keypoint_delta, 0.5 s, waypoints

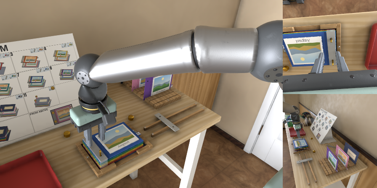R -104 465 486, -2 100 7, -78 3 -62, 28. Camera 536, 3 53 84, 100 -6 0

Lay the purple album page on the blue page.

R605463631424498503465489474
